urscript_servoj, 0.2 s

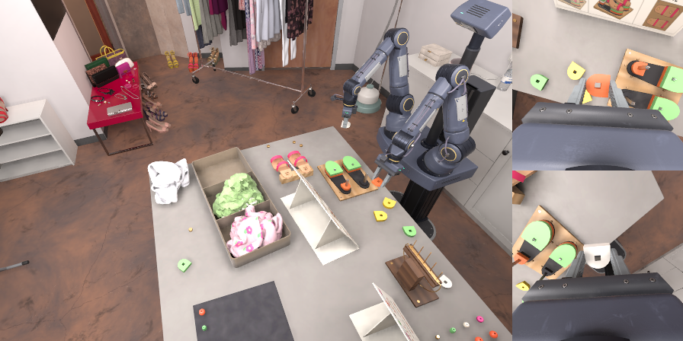R joints -6 7 -6 120 -24 56 53, 353 -251 206, 0 0 -100, -63 -78 0, 46. L joints -74 43 -77 125 34 28 -11, 417 171 178, 33 8 -94, 21 -98 -1, 42. Torso joints 557. Base. Camera 1191 900 1241, -17 -68 -71, -95 31 -7
servoj([-0.1035, 0.1192, -0.0991, 2.0903, -0.4152, 0.9730, 0.9271]) # right
rq_move(148) # right
servoj([-1.2980, 0.7489, -1.3450, 2.1744, 0.5920, 0.4970, -0.1867]) # left
rq_move(157) # left
set_torso([0.557])
set_base([0.000, 0.000, 0.0000])

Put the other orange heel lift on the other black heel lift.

servoj([-0.1029, 0.1196, -0.0995, 2.0906, -0.4149, 0.9716, 0.9261]) # right
rq_move(171) # right
servoj([-1.3557, 0.7943, -1.2025, 2.2124, 0.6698, 0.4237, -0.1840]) # left
rq_move(179) # left
